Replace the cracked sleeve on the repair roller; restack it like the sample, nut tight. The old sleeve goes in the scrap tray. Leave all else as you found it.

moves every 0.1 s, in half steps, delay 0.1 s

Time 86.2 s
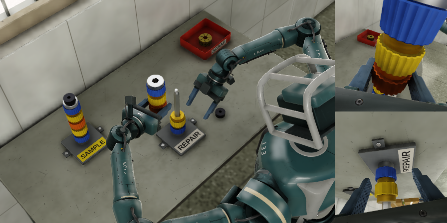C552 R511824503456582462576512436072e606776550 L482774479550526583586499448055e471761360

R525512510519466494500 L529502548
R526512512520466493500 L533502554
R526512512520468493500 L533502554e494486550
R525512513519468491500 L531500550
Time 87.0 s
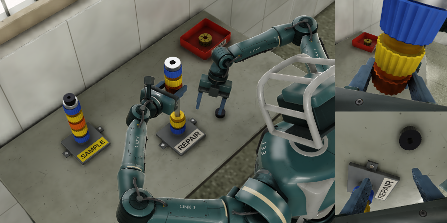C552 R522829509482595473598515485072e603773549 L494777499550526583586499448055e469758378

R525512513520466493500 L504496508
R524512515520468493500
R524510515520468493486
R524510515520468493500
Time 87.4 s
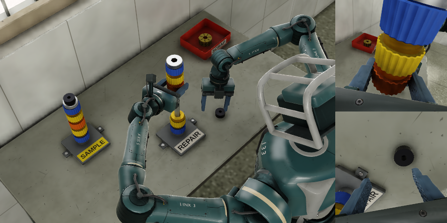C552 R527832512493599485599509512071e601772549 L495777500550525583586499448055e469758379

R524510515519468494500
R522510514518470493500
R517508510514476495500
R511504508510484497500
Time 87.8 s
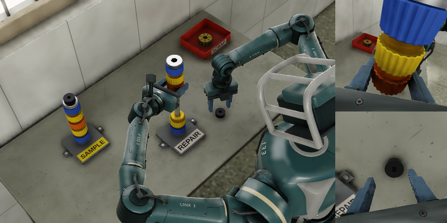C552 R532834515499600496594502533058e600771549 L495777500550525583586499448055e469758379

R506502505506492499500
hold
hold
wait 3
L501494498
